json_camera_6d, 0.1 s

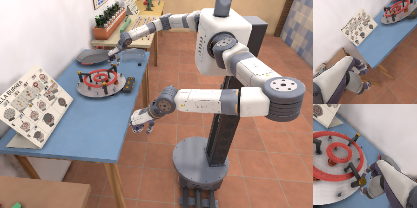R -315 -301 1504, 1 78 63, -99 -6 9, 17, tips 11 25 125, 20 68 126, 7 45 70, -10 40 62, -21 41 56. L -53 108 818, 1 77 63, 95 19 -25, 25, tips 15 -27 124, 24 -67 126, 7 -67 126, -10 -40 66, -21 -40 60. Base. Camera 819, -1 -78 -63
{"right": {"position": [-0.315, -0.301, 1.504], "rotation": [-0.107, 0.625, -0.773, -0.994, -0.061, 0.089], "gripper": 0.017, "thumb": [0.011, 0.025, 0.125], "index": [0.020, 0.068, 0.126], "middle": [0.007, 0.045, 0.070], "ring": [-0.010, 0.040, 0.062], "little": [-0.021, 0.041, 0.056]}, "left": {"position": [-0.053, 0.108, 0.818], "rotation": [0.313, -0.605, 0.732, 0.950, 0.192, -0.247], "gripper": 0.025, "thumb": [0.015, -0.027, 0.124], "index": [0.024, -0.067, 0.126], "middle": [0.007, -0.067, 0.126], "ring": [-0.010, -0.040, 0.066], "little": [-0.021, -0.040, 0.060]}, "base": [0.000, 0.000, 0.000]}

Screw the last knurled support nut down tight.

{"right": {"position": [-0.315, -0.301, 1.504], "rotation": [-0.107, 0.625, -0.773, -0.994, -0.061, 0.089], "gripper": 0.007, "thumb": [-0.002, 0.033, 0.125], "index": [0.032, 0.061, 0.126], "middle": [0.007, 0.045, 0.069], "ring": [-0.010, 0.040, 0.062], "little": [-0.021, 0.041, 0.056]}, "left": {"position": [-0.053, 0.108, 0.818], "rotation": [0.313, -0.605, 0.732, 0.950, 0.192, -0.247], "gripper": 0.025, "thumb": [0.015, -0.026, 0.125], "index": [0.024, -0.067, 0.126], "middle": [0.007, -0.067, 0.126], "ring": [-0.010, -0.040, 0.066], "little": [-0.022, -0.040, 0.059]}, "base": [0.000, 0.000, 0.000]}
